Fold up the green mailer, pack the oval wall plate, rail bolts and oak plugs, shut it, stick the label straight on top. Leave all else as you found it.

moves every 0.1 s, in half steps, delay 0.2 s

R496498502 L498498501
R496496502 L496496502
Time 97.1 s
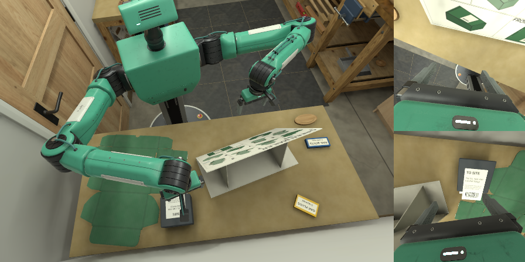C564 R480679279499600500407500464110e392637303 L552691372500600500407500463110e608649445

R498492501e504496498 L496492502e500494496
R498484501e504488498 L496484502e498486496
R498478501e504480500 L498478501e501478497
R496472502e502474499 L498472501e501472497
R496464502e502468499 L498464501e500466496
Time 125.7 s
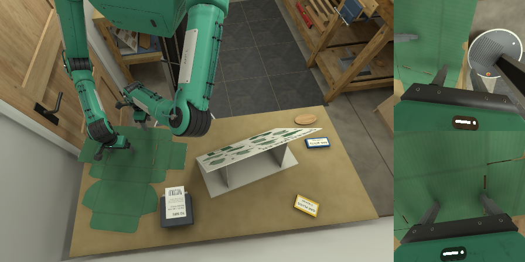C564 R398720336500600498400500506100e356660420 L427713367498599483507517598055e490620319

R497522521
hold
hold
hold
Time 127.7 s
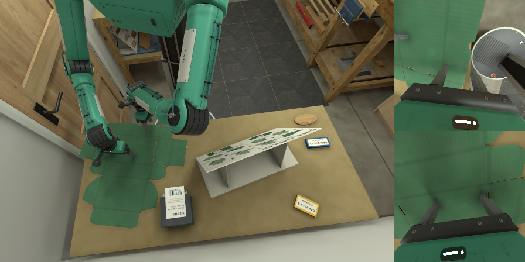C564 R398720330500600500400500509100e359659413 L428716367498597477510523597055e489622321

hold
hold
R499524503 L504510500
R499528503 L504522500
L504522498
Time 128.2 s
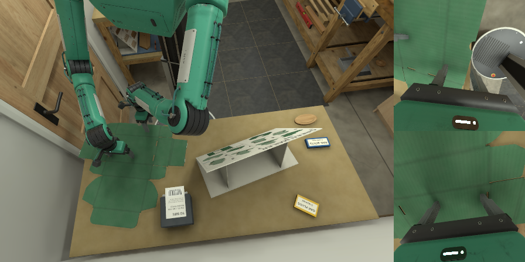C564 R398720330500600500400500509100e359659413 L428718367498597477510523597055e489622321

L499514494498500501500
L499506489498496501500
L501502488500492500500
L502498486
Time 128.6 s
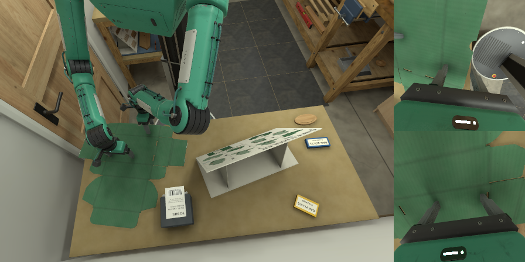C564 R398720330500600500400500509100e359659413 L428720365498597476508524597055e489624322

L501498484
L499498489501500502500
L500498491498498505500
L500496491497498517500e523496493
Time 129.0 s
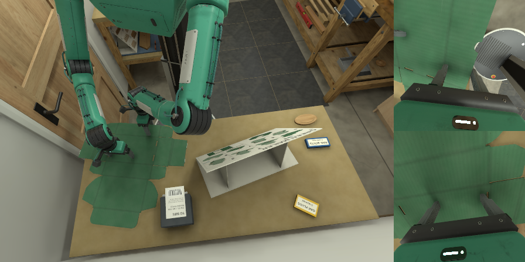C564 R398720330500600500400500510100e359659413 L428720364498597477506523597057e491624321

L500494491498500528500
L500492491501508529500
L498492492501514524500
L498488492496512515500
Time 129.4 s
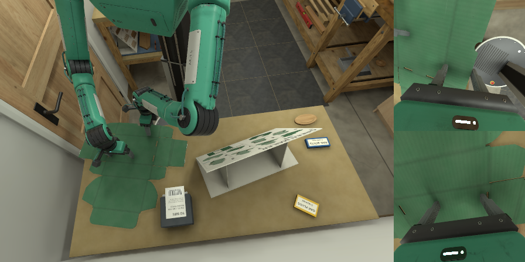C564 R398720329500600500401500510100e359659413 L428720364483596478504523597056e498623320

L498484492493504508500
L498478492488498504500
L499474489487496502500
R500524504 L497470486492496497500e487484491
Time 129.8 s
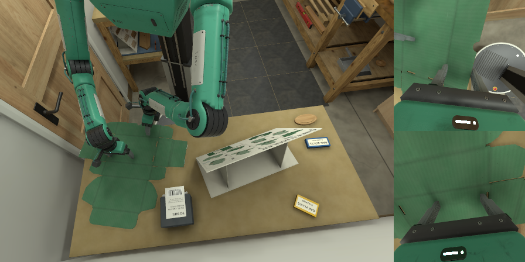C564 R398720329500600500401500511100e359659413 L428716363475593474507528596056e501623319

R500522504 L497468481496496493500
R500520504 L497466475500496487500
L497470470504496480500
L493470468501496475500
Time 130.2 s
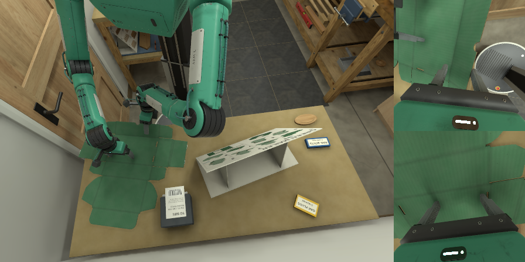C564 R398720329500600500401500511100e359659413 L428711361480594473506529595057e499619317

R499520507 L492472466497498472500
L494476465493498481500
L495484462490498494500
L497490462487500500500e492482493
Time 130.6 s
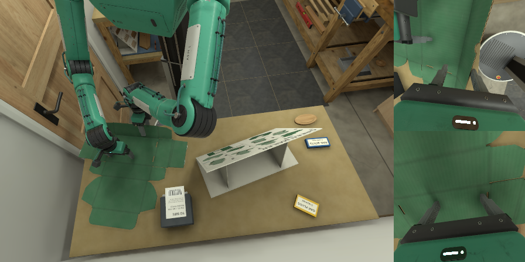C564 R398720329500600500401500511100e359659413 L427705355497596472510528596056e492612315

L497492457483500502500
L497498453483500502500
L495506449485500501500
L497514448485498501500
